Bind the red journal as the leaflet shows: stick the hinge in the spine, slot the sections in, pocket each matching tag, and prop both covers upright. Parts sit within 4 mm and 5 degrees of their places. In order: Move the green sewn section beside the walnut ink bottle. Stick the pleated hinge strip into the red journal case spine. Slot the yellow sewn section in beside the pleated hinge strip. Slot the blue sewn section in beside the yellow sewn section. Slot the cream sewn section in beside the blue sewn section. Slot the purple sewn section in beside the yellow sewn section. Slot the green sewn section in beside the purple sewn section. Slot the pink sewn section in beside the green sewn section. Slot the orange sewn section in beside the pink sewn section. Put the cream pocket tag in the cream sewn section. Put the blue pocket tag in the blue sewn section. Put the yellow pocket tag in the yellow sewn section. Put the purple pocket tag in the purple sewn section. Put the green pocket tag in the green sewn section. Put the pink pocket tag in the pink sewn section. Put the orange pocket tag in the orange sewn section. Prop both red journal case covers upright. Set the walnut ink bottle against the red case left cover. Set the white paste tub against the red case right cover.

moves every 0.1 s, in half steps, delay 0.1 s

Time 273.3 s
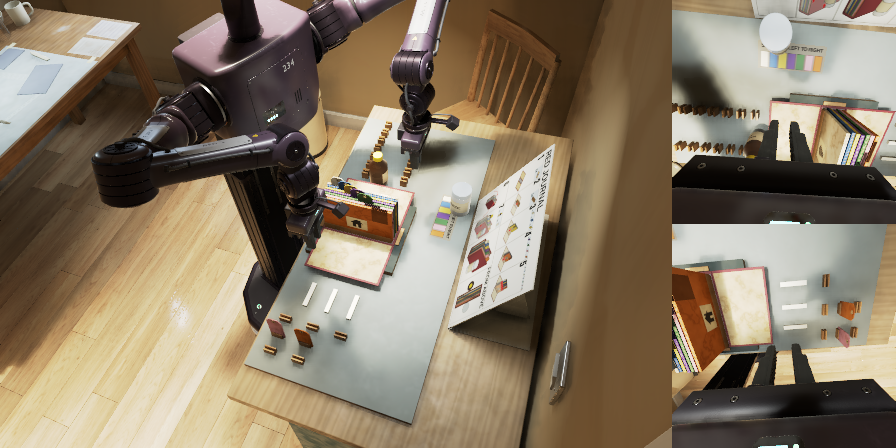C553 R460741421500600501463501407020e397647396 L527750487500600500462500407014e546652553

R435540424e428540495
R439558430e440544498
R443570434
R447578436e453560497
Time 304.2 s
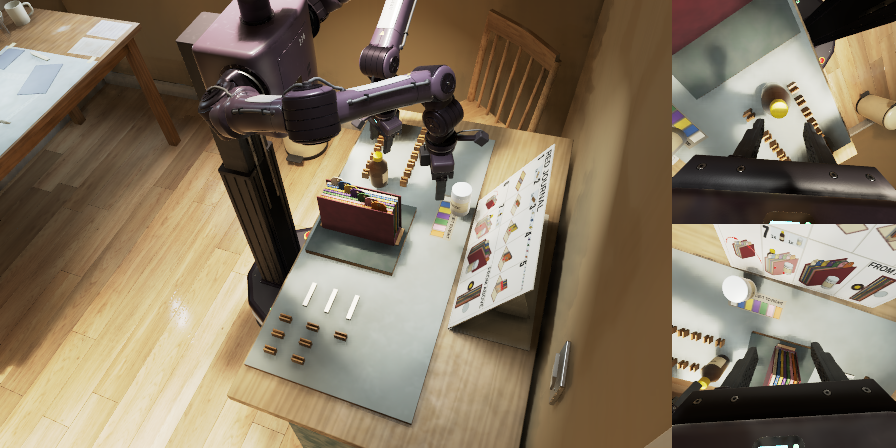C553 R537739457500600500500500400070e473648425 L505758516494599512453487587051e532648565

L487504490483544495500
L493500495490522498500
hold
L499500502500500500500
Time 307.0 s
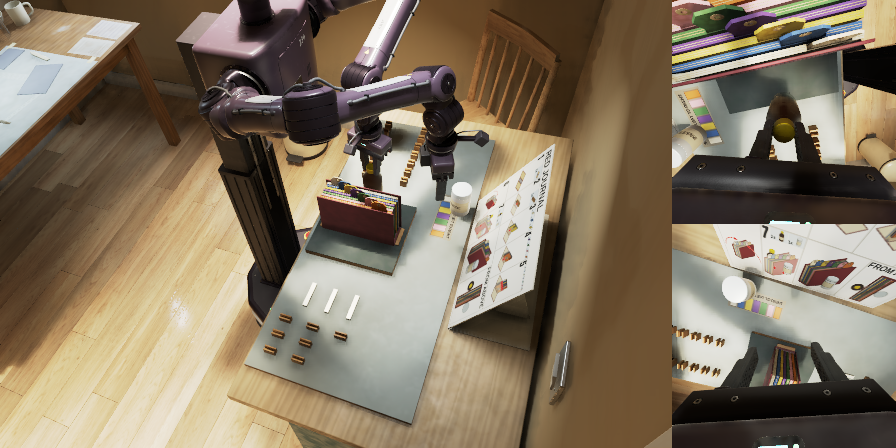C553 R537739457500600500500500400070e473648425 L497760492500600501418499557027e530655547

L493498482498476499500
L497498497498494499500
hold
L498498504500500500500
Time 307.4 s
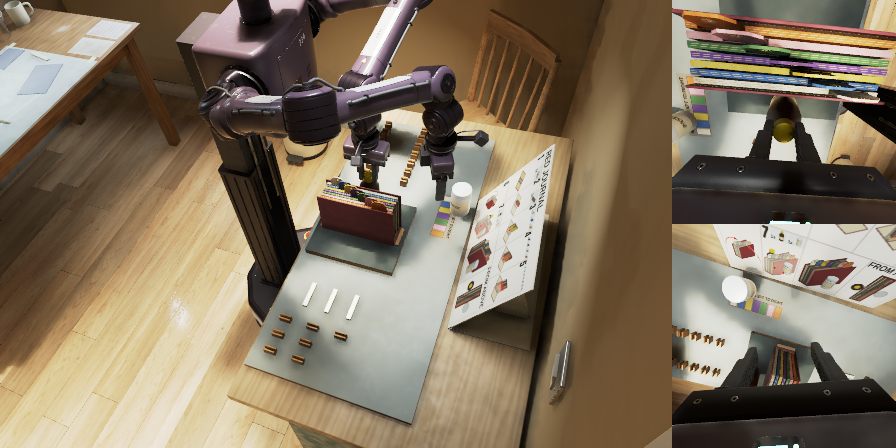C553 R537739457500600500500500400070e473648425 L496760486500600501407500538027e529657543

hold
L497500501
L496502498
L494504493
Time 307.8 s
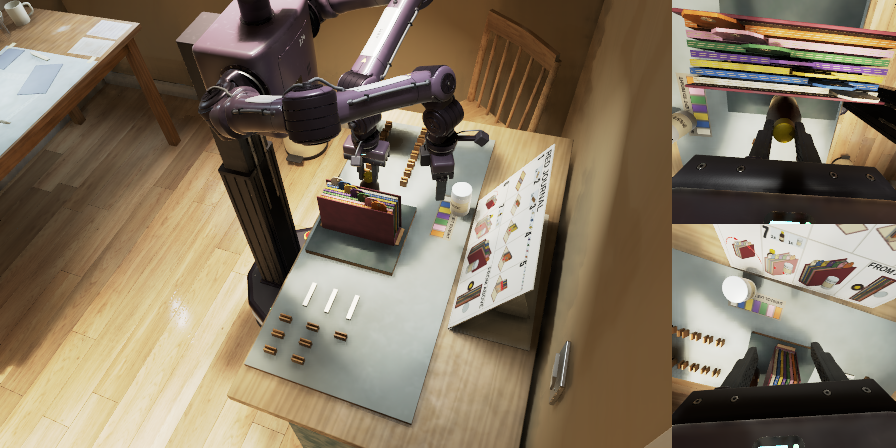C553 R537739457500600500500500400070e473648425 L496760486500600501407500538027e529658543

L494506489
L494508489
L493510491
L496510494
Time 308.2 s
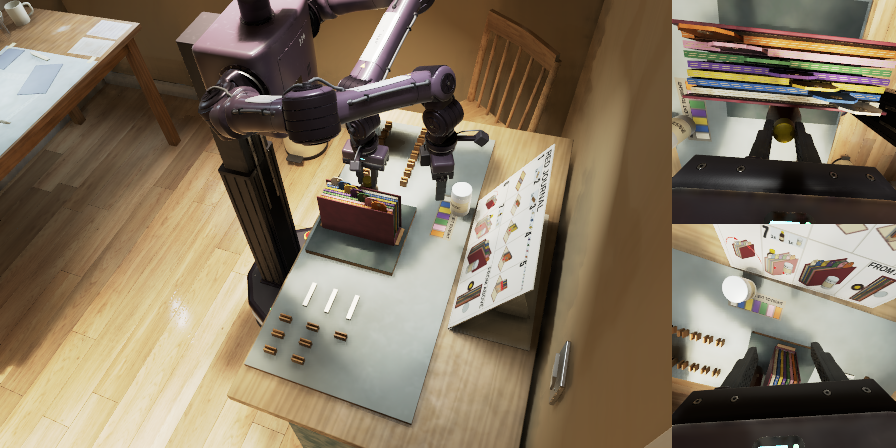C553 R537739457500600500500500400070e473648425 L495762484500600501407500538027e528659540

L496508498
L497506503
L498502504
hold
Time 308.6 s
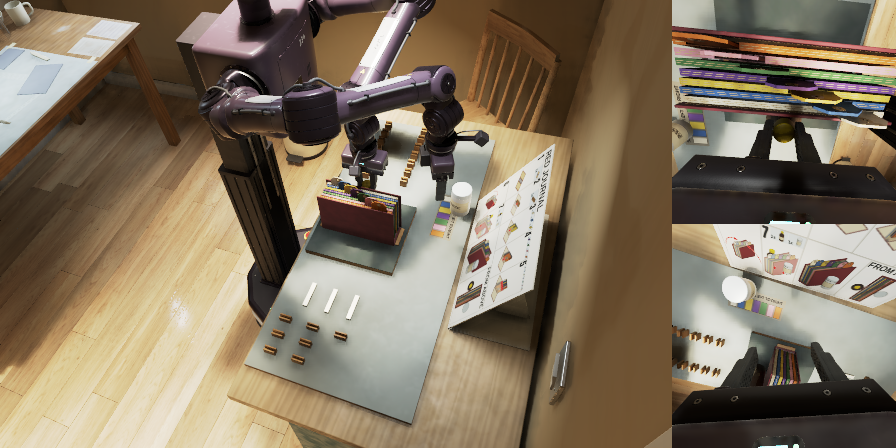C553 R537739457500600500500500400070e473648425 L494765483500600501407500538027e527661539

L499500502
hold
hold
L499502502498500499524
hold
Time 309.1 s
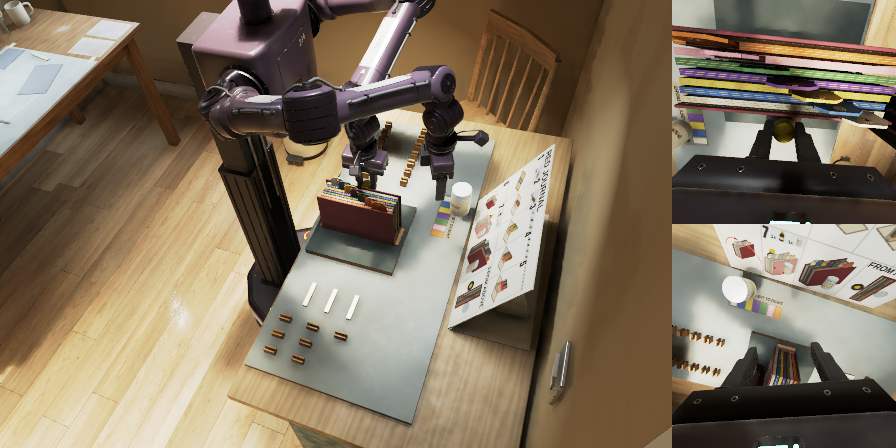C553 R537739457500600500500500400070e473648425 L494765483500600501407500538027e527661539

L499502502
hold
hold
L499500502500500500500
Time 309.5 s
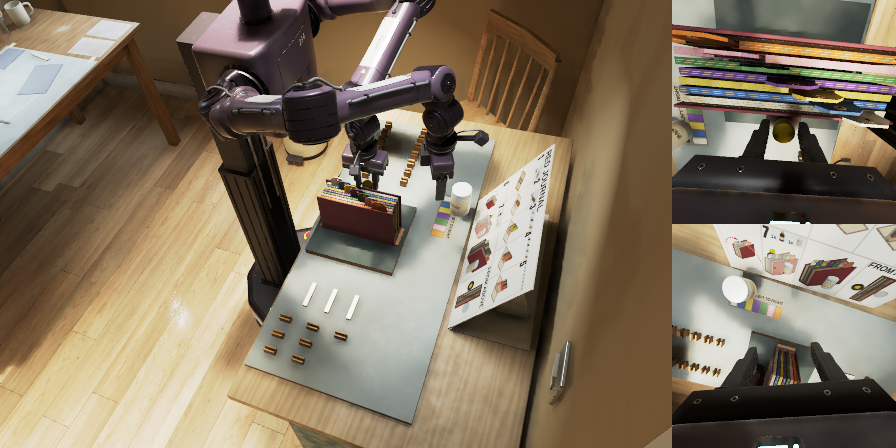C553 R537739457500600500500500400070e473648425 L494765483500600500407500538044e528661539

L498498504
hold
R503506508500506500508 L498488504
R514518519500518500500 L499472502
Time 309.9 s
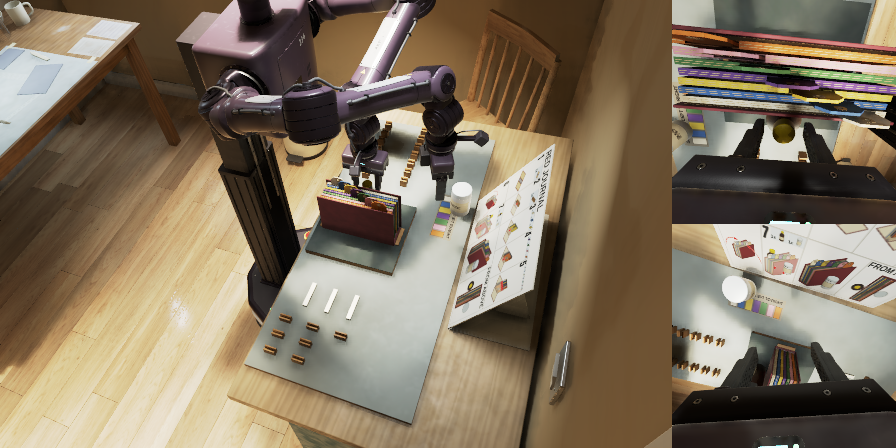C553 R537739457500600500499500400070e473648425 L494765483500600500407500538051e528661539

R529538539500538500500 L504460517
R548560560498560499500e563550556 L513456545
R562576574498576499500e572566575 L525462578
R565582582500582500500e568580584 L534474604
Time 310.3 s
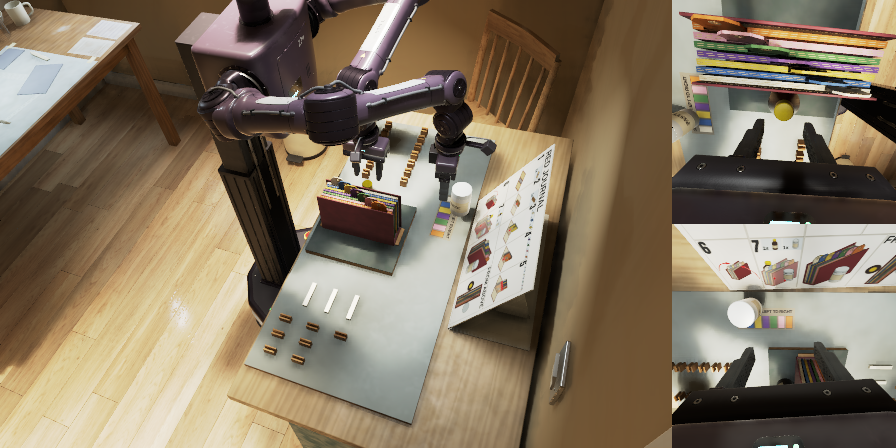C553 R545750466500600500464500407078e481654431 L496756489500600500407500538051e529656545

R557574575500574500500e555578585 L536482618
R543558556499558497500 L535482620
R525534533499536497500 L528484601500500500500
R508514512501516498500 L519488576e494492595
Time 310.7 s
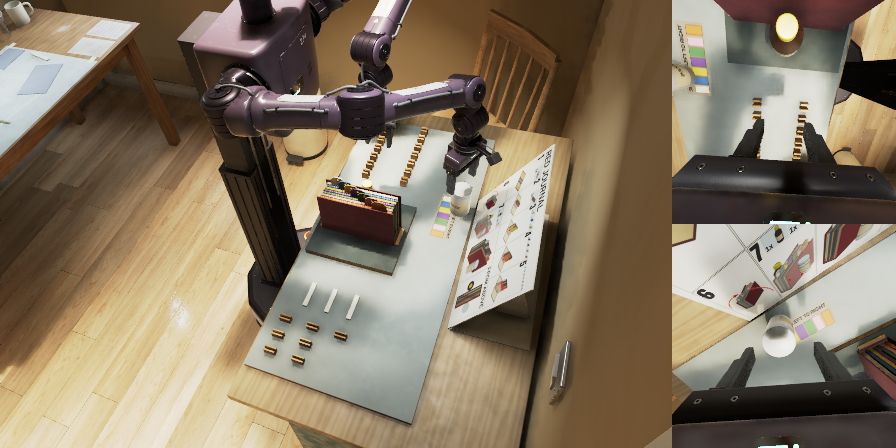C553 R557765481499600500424499435078e493670449 L505752515500600499407500538051e534652571

L511492546
R495498496 L502496516
hold
hold
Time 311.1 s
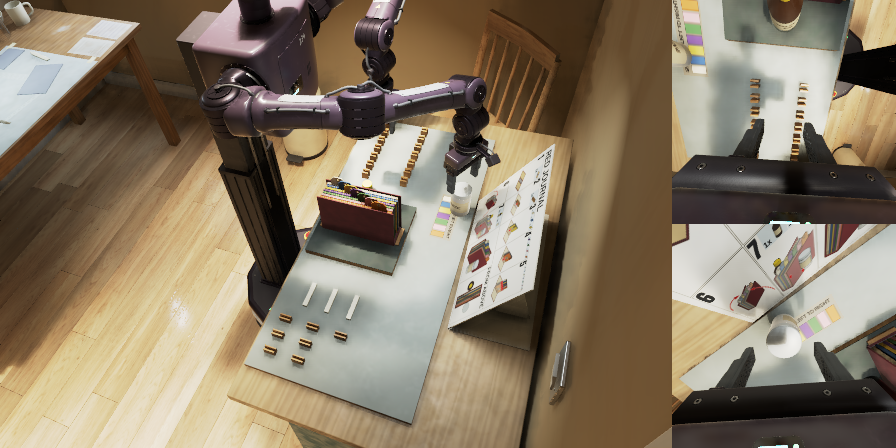C553 R558766481500600500421500439078e494672451 L507751523500600499407500538051e533651585

hold
R497508501
R496518498
R497530497
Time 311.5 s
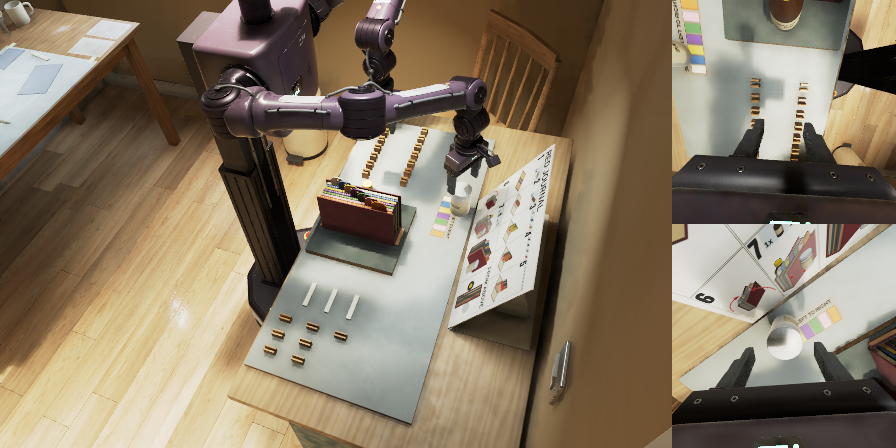C553 R558768482500600500421500438078e494673451 L507751523500600499407500538051e533651585

R497538497
R497534497498500499500
R496522498498500499460
R496510500500500500460
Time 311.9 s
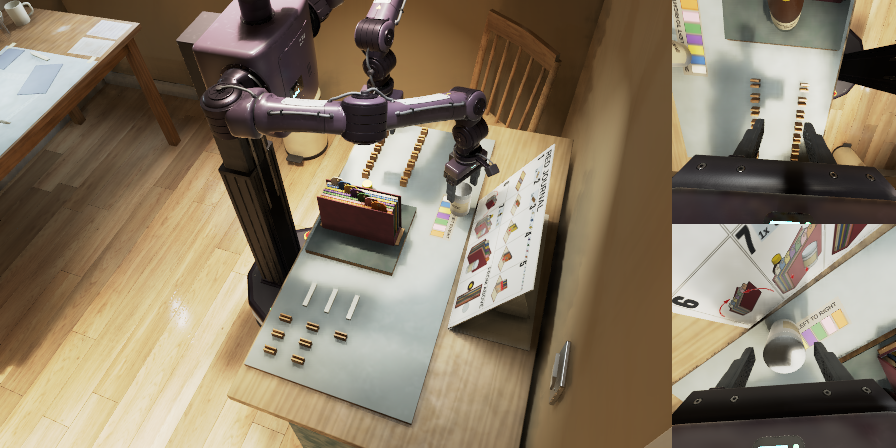C553 R558775481500600499421500438078e495677453 L507751523500600500407500538051e533651585

R496502500500500500460
hold
hold
R496498498500500500460
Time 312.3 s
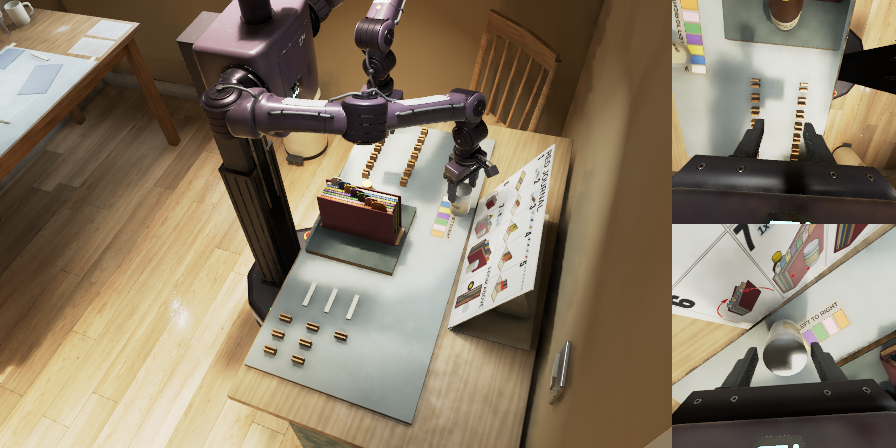C553 R558776481500600499421499438062e495678453 L507751523500600499407500538051e533651585

R496498498501500498460
R496498498500500500490
R496496498500500500490
R496484500500500500490
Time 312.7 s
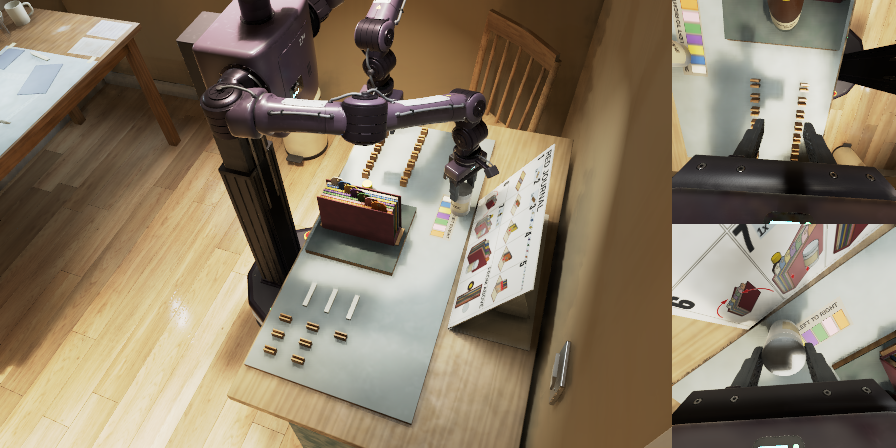C553 R558776481500600499421499438053e495678453 L507751523500600499407500538051e533651585

R496464498
R496430500
R496398498
R496380498e489426500
